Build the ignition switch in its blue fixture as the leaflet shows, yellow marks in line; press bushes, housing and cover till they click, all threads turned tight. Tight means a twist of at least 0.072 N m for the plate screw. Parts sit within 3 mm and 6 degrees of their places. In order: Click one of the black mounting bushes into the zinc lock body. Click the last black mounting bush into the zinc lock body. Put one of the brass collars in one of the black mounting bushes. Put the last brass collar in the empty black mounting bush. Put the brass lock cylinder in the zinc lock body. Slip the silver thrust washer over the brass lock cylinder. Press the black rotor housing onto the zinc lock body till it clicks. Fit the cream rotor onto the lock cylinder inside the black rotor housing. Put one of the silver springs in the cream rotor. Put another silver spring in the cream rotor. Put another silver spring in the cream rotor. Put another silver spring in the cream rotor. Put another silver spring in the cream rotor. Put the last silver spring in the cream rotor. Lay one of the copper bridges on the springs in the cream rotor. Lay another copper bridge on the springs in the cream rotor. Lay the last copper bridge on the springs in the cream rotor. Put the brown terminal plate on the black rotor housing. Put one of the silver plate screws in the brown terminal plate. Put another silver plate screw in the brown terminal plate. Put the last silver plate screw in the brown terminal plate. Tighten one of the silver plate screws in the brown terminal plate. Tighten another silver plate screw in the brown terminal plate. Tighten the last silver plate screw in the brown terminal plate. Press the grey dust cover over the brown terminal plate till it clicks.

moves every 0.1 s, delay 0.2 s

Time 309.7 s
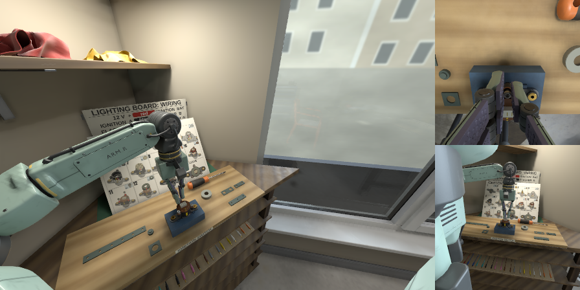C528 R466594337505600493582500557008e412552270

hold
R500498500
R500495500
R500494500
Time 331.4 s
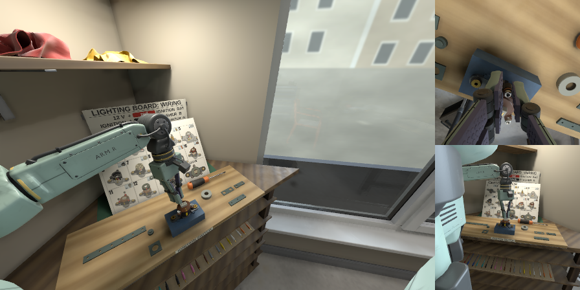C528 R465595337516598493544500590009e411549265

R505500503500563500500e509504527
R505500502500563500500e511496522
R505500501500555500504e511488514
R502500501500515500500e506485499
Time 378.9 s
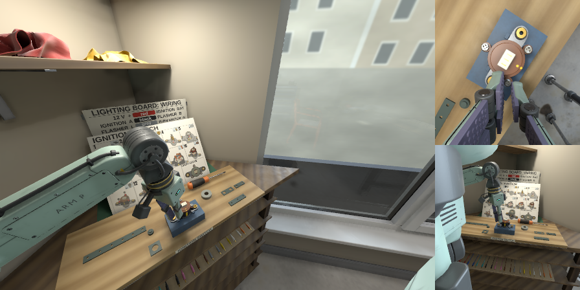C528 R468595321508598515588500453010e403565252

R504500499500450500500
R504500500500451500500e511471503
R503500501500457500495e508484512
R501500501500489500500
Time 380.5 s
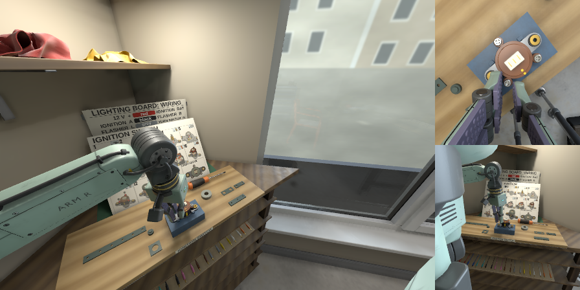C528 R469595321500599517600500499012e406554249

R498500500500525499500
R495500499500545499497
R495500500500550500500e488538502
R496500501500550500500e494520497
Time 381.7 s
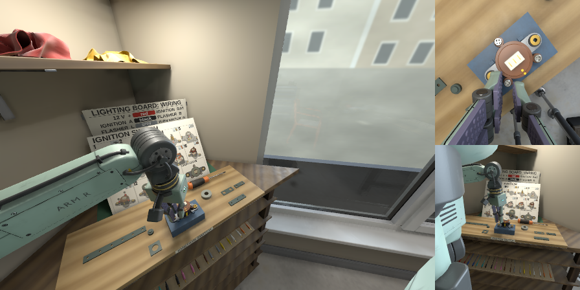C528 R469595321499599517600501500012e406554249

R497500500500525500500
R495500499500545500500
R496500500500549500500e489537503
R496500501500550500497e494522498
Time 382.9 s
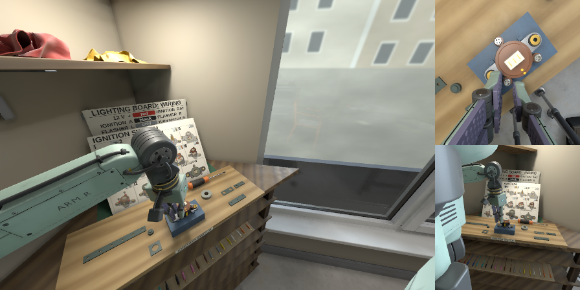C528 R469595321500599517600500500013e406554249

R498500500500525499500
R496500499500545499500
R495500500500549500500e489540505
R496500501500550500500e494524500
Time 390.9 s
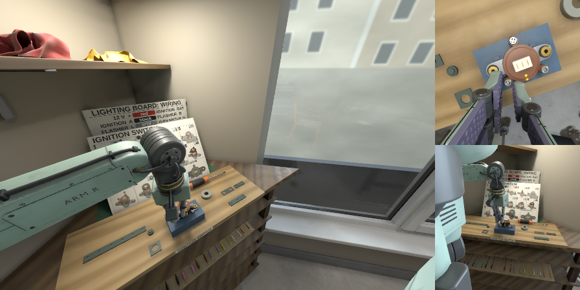C528 R470595321494598516595500531012e408548250

R496500500500549500500e489540506
R496500501500550500500e494524500
R497500502500543500504e497512498
R499500500500510500500
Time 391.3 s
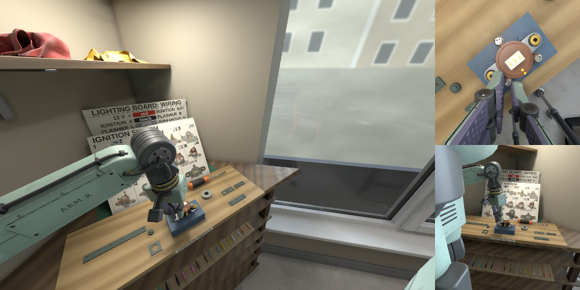C528 R469594321503598517599500483008e404563252

R502500499500475500500
R504500498500455501500e509462489
R504499499500450501500e513456491
R504500500500450500500e512468502
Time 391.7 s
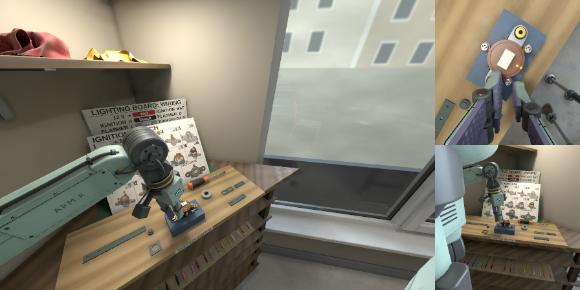C528 R469594321506598516594500465012e404562250

R504500501500456499496e509481508
R501500501500490499500
R498500500500525500500
R496500499501545500497
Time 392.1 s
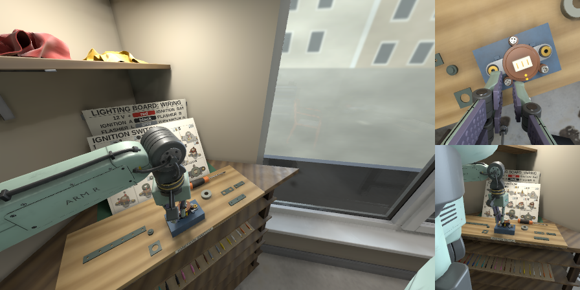C528 R470595321495599516595500532011e408549250

R495500500501550500500e488541504
R496500501500550500500e493525500
R497500502500543500504e497513499
R499500500500511500500
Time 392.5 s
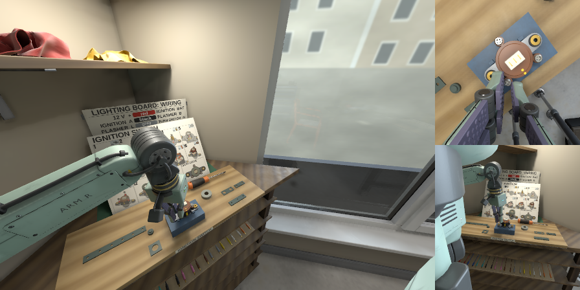C528 R469594321503598517599500484008e404562252

R502500499500475500500
R504499498500455501500e510462490
R505499499500451501500e513456491
R504500500500453500500e511470502
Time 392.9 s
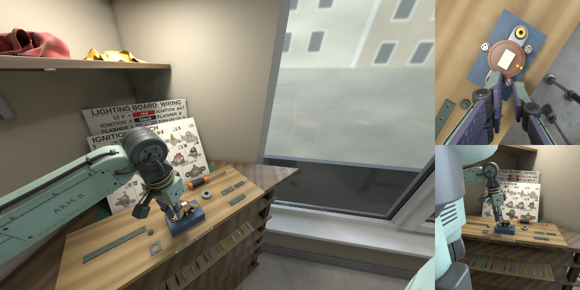C528 R469594321505598517596500473012e405558249

R503500501500459499500e507483508
R502500501500475499500
R501500500500489500500
hold
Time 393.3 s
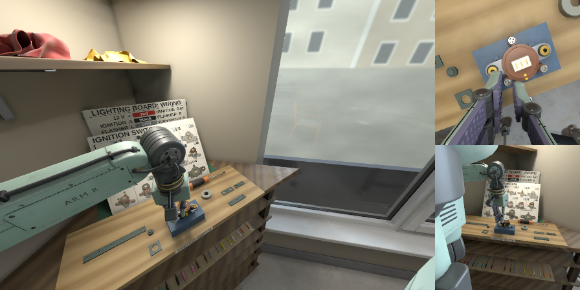C528 R470595321495598517596500529012e408549250

hold
R499500500500517500496
R497500499500534500500
R496500499500545500500
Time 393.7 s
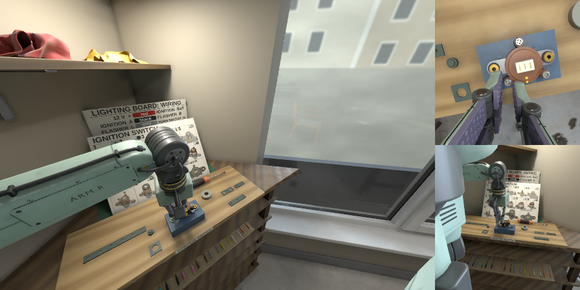C528 R470595321493598516592500538012e409548250

R496500500500548500500e489540506
R496500502500549500497e493530504
R497500502500543500504e496514498
R500500501500510500500
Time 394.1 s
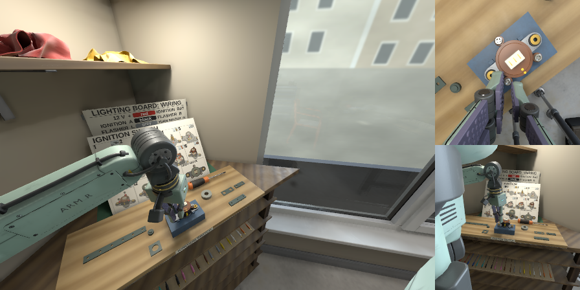C528 R469595321503598517599500484009e404562252

R503500499500475500500e506473489
R504500498500455501500
R504500499500450500500
R504500500500450500500e511470502
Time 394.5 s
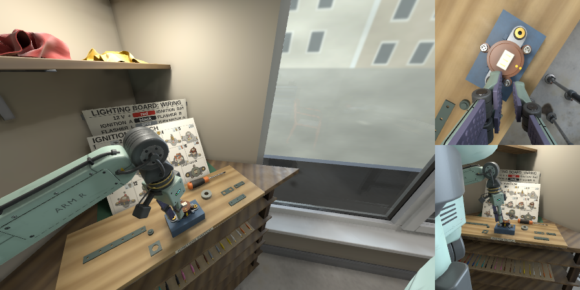C528 R469595321506598516594500465013e404561250

R503500501500458500495e507485511
R501500501500490500500e496511511
R498500500500525500500
R496500500500545499500
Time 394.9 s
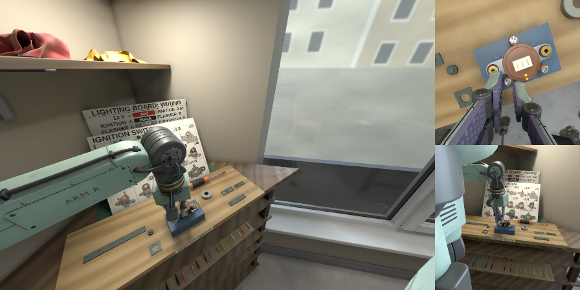C528 R470595321494599516595500531012e408549250

R496500500500549500500e488538502
R496500501500549500500e494522498
R496500501500544500504e496515498
R499500500500511500500e500499497
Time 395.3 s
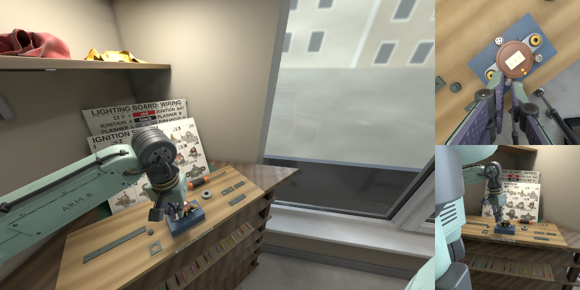C528 R469594321503599517599500484008e404563253

R503500499500475500500
R505500499500454501500e509462490
R504499499501450500500e512459490
R504500500500451500500e512465498
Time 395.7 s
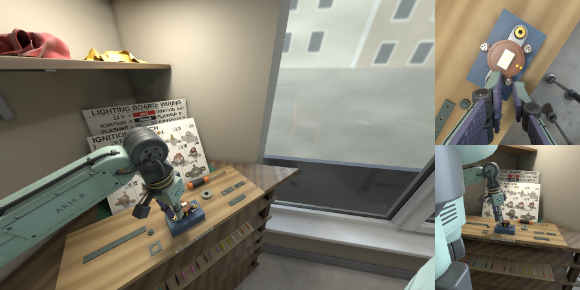C528 R469595321506599516594500465012e404563251

R503500501500457500496e509479508
R501500501500489500500
R498500499500525499500
R496500499500545499500
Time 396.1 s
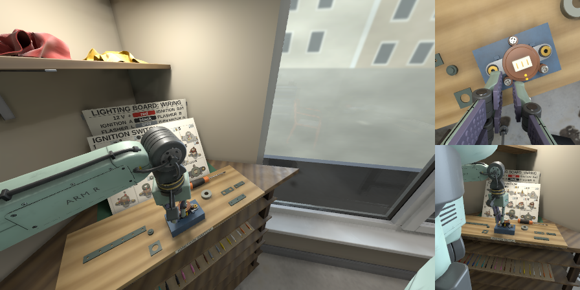C528 R470594321494599516595501531012e408549251

R495500500500549500497e489538504
R496500501500550500500e494523499
R497500501500544500504e496516499
R500500500500510500500
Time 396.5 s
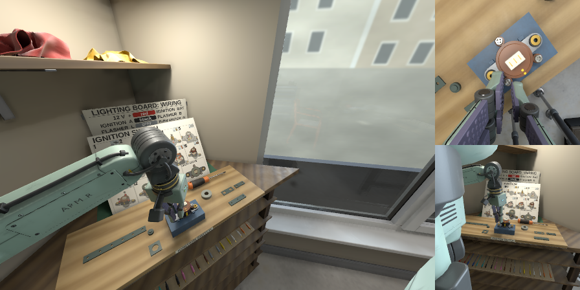C528 R469595321503599517599500484008e404562252

R502500500500475501500
R504500499500455501500e509462489
R504500499501452500500e513458490
R504500500500450500500e513463498
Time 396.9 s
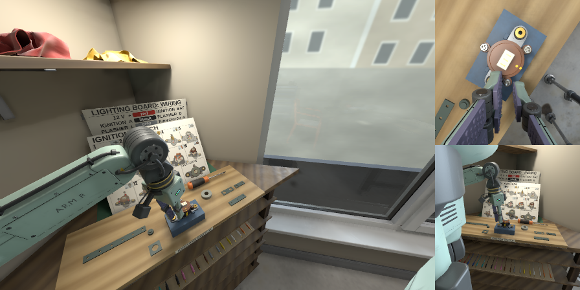C528 R469595321506599516594500466013e404562251

R504500500500457500495e508481508
R501500500500489499500
R498500500500525499500
R495499500500545499500
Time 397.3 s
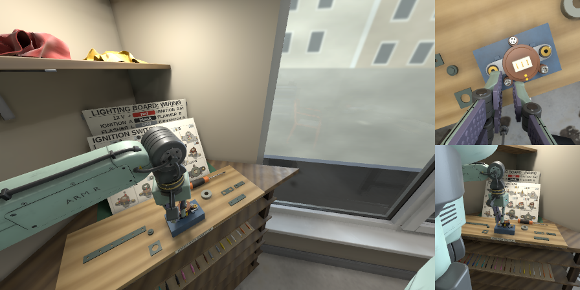C528 R470594321494599516595501531013e408549250

R496500501501549500500e489536502
R496500501501550500500e495521498
R497500501500543500504e497514500
R500500501500510500500
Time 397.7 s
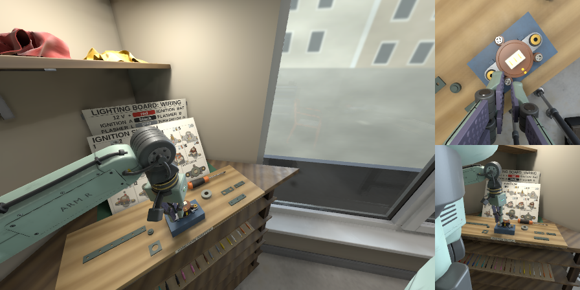C528 R469594321503599517599500483008e404562252

R503500500500475500500
R504500498500454501500e509462489
R504499498500450501500e513456490
R504500500500451500500e513464498
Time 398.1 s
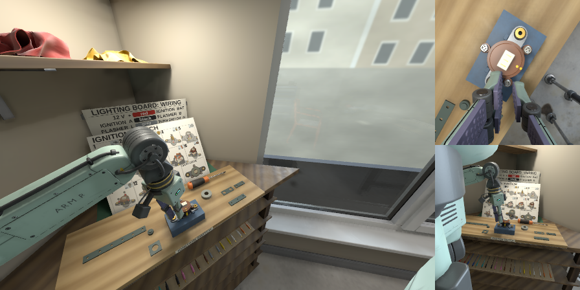C528 R469595321507598516594499465012e404562251

R504500501500457500496e508480508
R501500501500489500500
R498500500500525500500
R496500500500546499500
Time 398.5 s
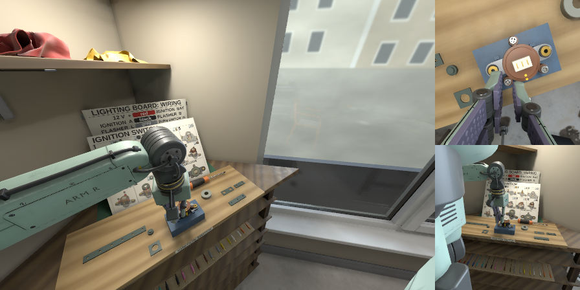C528 R470594321494599516595500532012e409548250

R495500500500550499500e488543505
R496500501500549500497e493526500
R497500501500542500504e497513499
R499500500500511500500
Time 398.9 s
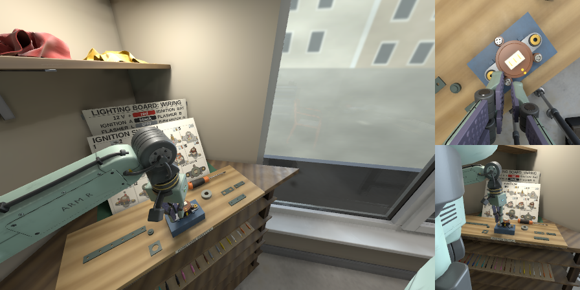C528 R469594321503599517599500483008e404562252

R502500499500476500500e505477491
R504500499500455501500
R504500499500452500500
R504500500501459500500e512466494
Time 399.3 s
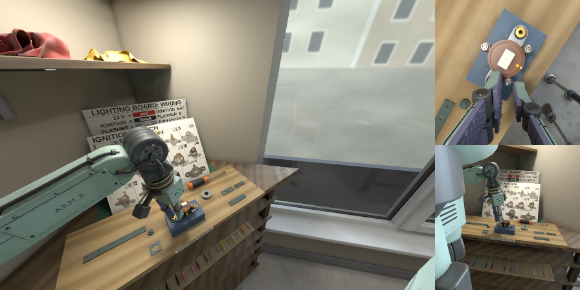C528 R469595321506599516594500466013e404562250

R503500500501469500500e508479500
R501499500500483500500
R500500500
hold
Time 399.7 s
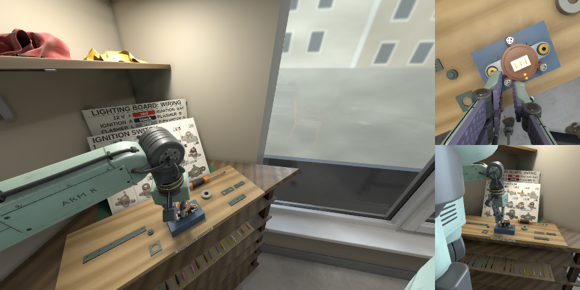C528 R470595321496598517597500523013e408548249

hold
R500500500500500500487
hold
hold
hold
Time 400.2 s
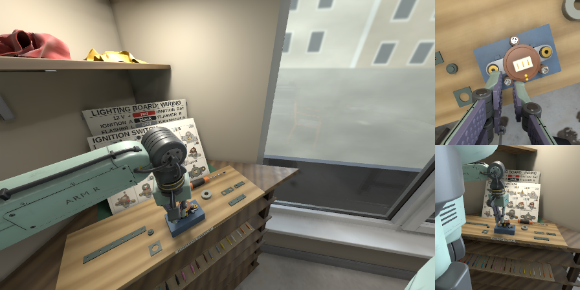C528 R470595321495599517596500528012e409548249

hold
hold
R500500500500501500500
R499500500500508500500
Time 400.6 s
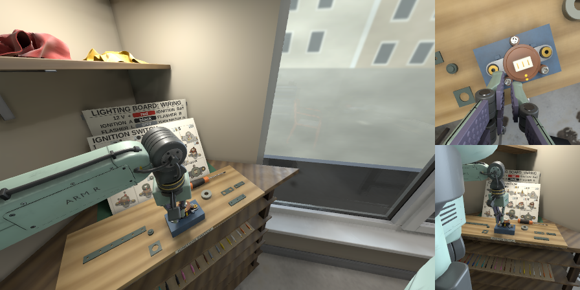C528 R470595321495599516596500528007e409548249

R499502501500516500500
R498502501500520499500
R498502500500521500500
R498501500500521500500
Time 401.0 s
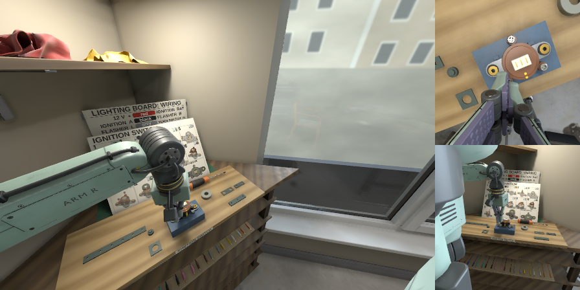C528 R470594321497599517598500517000e407551249

R498501501500521500500
R498501501500520500500
R498502501500519500500
R498502501500513500500
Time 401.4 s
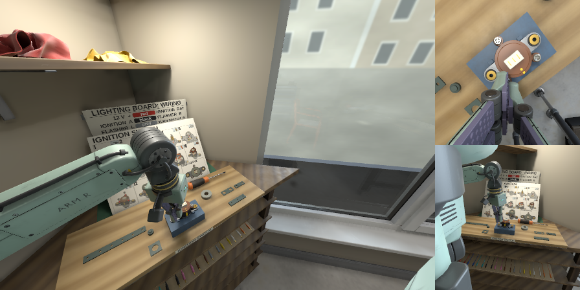C528 R469594321502598517599500488000e405559250

hold
R499502501500501501500
hold
R500501500500500501510
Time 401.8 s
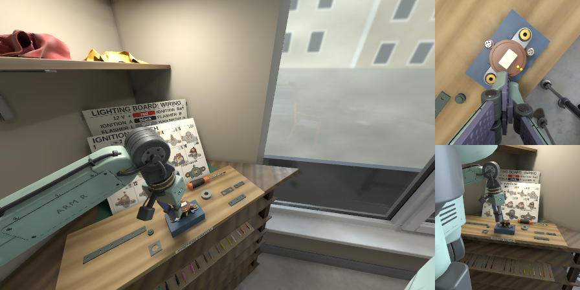C528 R469594321506598517595499470000e404564252

R500500500500500500506e501496498
R500499500
R499499501
R500500501500497500500
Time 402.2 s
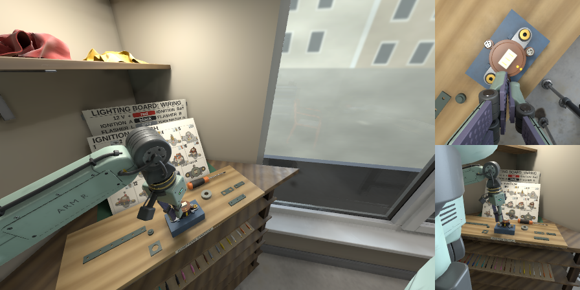C528 R469594321505598517595500470006e404563252

R501501500500483500500
R503502499500469500500
R503501499500460500500e510468494
R503501500500462500500
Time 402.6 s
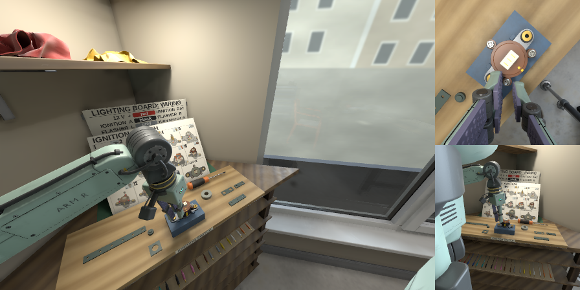C528 R469594321504598517598500478012e404561251

R502500500500475500500
hold
hold
hold
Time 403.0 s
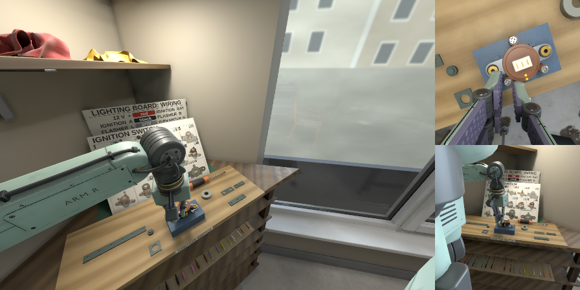C528 R470595321495598517596500527012e408549250

R500500500500500500488
hold
hold
hold
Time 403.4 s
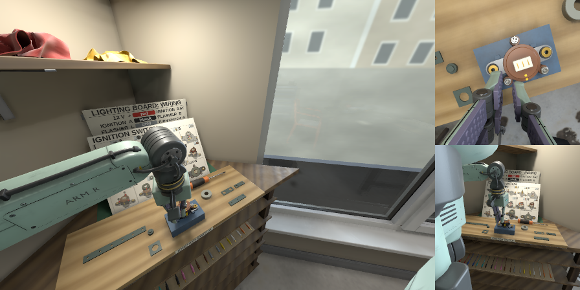C528 R470594321495598517596500528010e408549250

hold
hold
R500500500500505500500
R499501500500513500500
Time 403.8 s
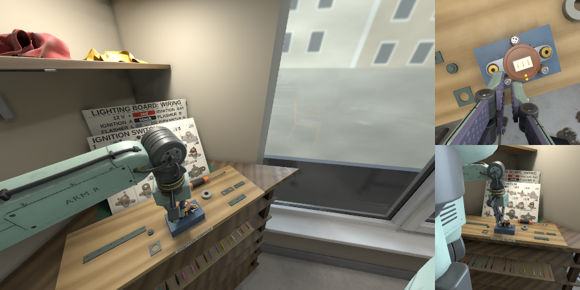C528 R470594321495598517596500528007e408549250

R499501500500519500500e494514500
R498501500500520500500
R499501501500518500500
R499501501500512500500
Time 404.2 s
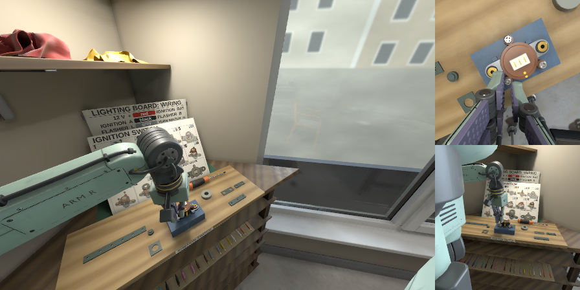C528 R470595321498598517600500510007e407553250

R500501501500509500500
R500501501500507500500
R500501501500507500500
R500501501500507500500
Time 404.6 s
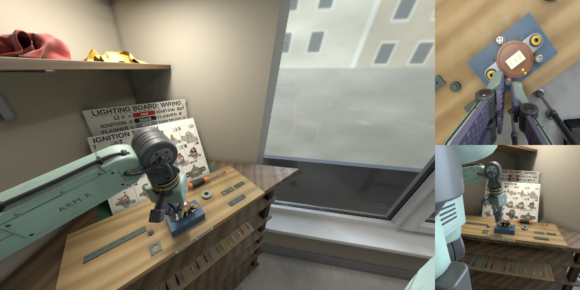C528 R469595321501598517600500493007e405557250

R500501501500507500500
R500500500500499500500
hold
hold
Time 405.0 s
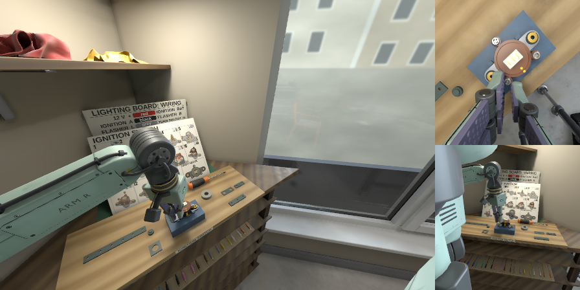C528 R469595321502598517599500484007e405560251

hold
hold
R499500501500508500500
R499501501500516500500
R499501501500520500500
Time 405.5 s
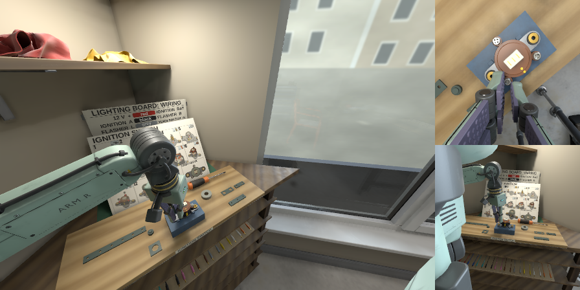C528 R469595321502598517599500487007e405559251

R499501501500521500500
R499501501500521500500e498513504
R499501501500519500500e499504499
R500501501500512500500
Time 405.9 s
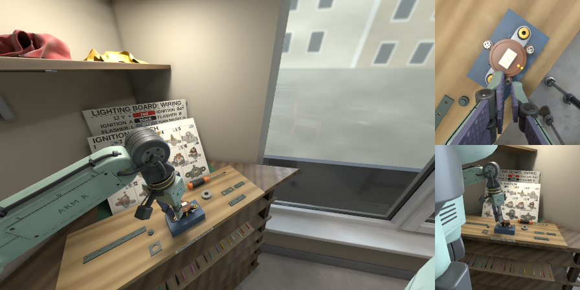C528 R468595321506599516592500460007e403565252

R500501501500505500510
R500503501500501500513
hold
hold
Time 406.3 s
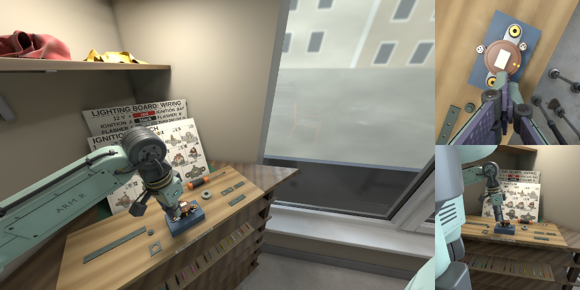C528 R468594321509598515585501448001e403566252

hold
hold
R500500500
R501498500500498500500
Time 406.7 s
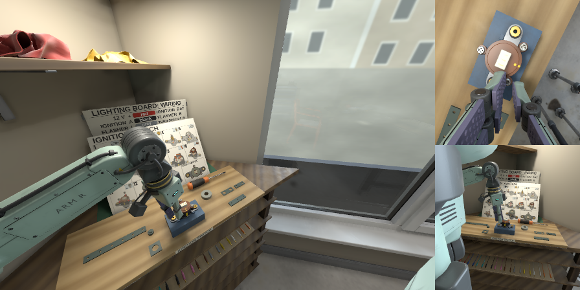C528 R468595322509598515585501448012e403566252

R501498501500486500500e503486496
R502499500500472500500
R503499499500464500500
R503499499500463500500e509469493
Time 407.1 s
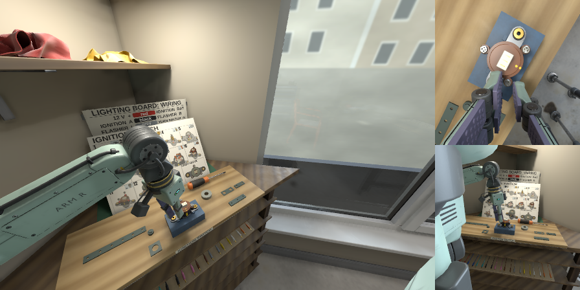C528 R468594322507598516591501459013e404564252

R503500500500463500500
R503501500500465500500e508478501
R502502500500478499500e502496506
R501503501e498508508
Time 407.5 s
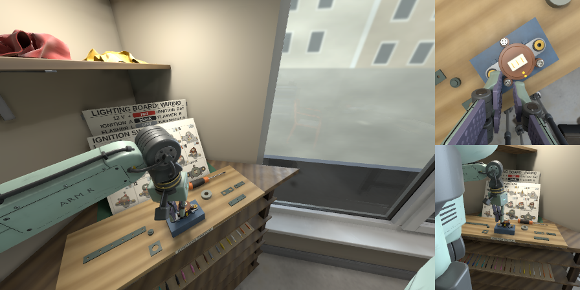C528 R469594321497598517599501510013e407552249

R500503500e497509505
R500502500
hold
hold
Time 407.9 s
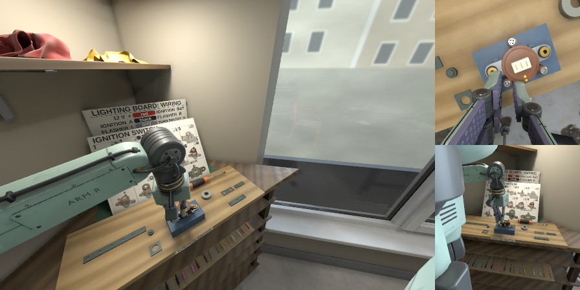C528 R470595321496599517597500523013e407552251

hold
R500500500500500500487
hold
hold
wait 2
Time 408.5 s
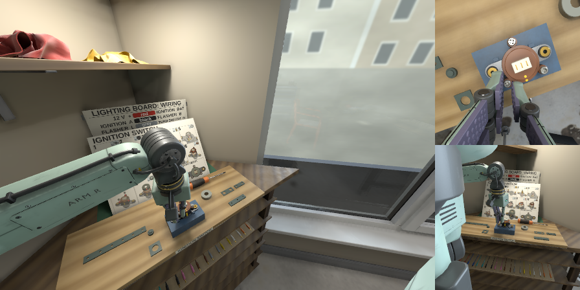C528 R470595322496599517597500523009e407553251

hold
R499500500500504500500
R499500500500511500500
R498500500500517500500
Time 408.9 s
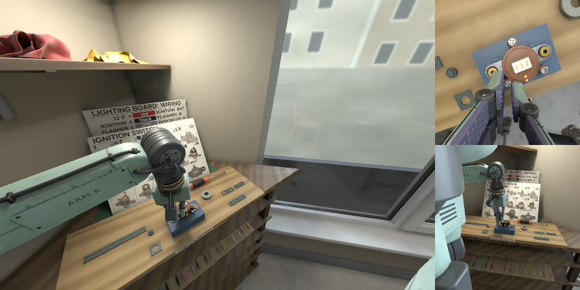C528 R470595322496599517597500523008e407553251

R498500499500520500500
R498500500500520500500
R498500500500520500500
R499500500500516501500
